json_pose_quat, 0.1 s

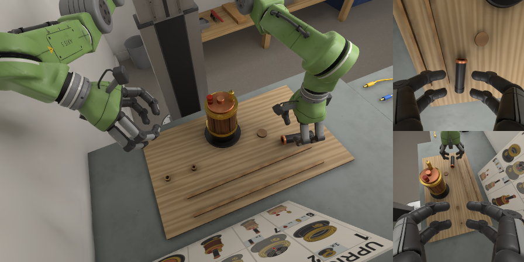R 571 -187 257, 13 60 -79, 98 -21 1, 27, tips 19 -21 130, 18 22 131, -18 21 130, -18 -21 130. L 618 177 70, 0 0 -100, -98 19 0, 42, tips 18 29 131, 18 -29 131, -18 -28 131, -18 29 131. Base. Camera 880 -155 620, -58 10 -81, 35 93 -13
{"right": {"position": [0.571, -0.187, 0.257], "rotation": [0.202, -0.736, -0.594, -0.254], "gripper": 0.027, "thumb": [0.019, -0.021, 0.130], "index": [0.018, 0.022, 0.131], "middle": [-0.018, 0.021, 0.130], "ring": [-0.018, -0.021, 0.130]}, "left": {"position": [0.618, 0.177, 0.070], "rotation": [0.000, 0.635, -0.773, 0.000], "gripper": 0.042, "thumb": [0.018, 0.029, 0.131], "index": [0.018, -0.029, 0.131], "middle": [-0.018, -0.028, 0.131], "ring": [-0.018, 0.029, 0.131]}, "base": [0.000, 0.000, 0.000]}

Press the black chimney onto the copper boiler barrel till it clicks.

{"right": {"position": [0.571, -0.186, 0.257], "thumb": [0.019, -0.022, 0.130], "index": [0.018, 0.021, 0.131], "middle": [-0.018, 0.020, 0.131], "ring": [-0.018, -0.020, 0.131]}, "left": {"thumb": [0.018, 0.029, 0.130], "index": [0.018, -0.029, 0.130], "middle": [-0.018, -0.029, 0.131], "ring": [-0.018, 0.029, 0.130]}}
